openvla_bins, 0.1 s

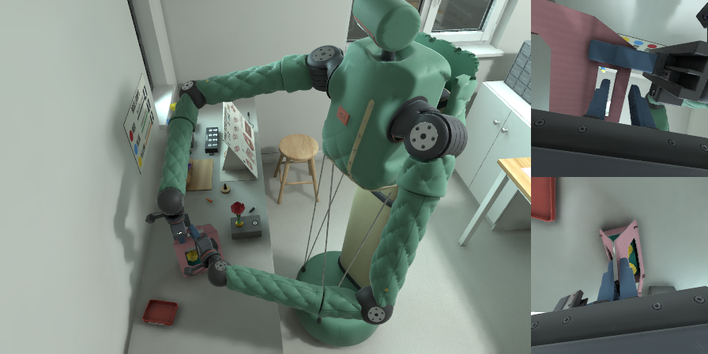R -309 230 1301, 1 72 69, -35 -64 68, 4. L -267 197 1288, -56 -58 59, 0 -71 -70, 28. Base. Camera 1244, -1 -72 -69

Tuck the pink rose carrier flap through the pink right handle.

128 128 128 128 128 128 92 133 133 123 128 128 128 64 128 128 128
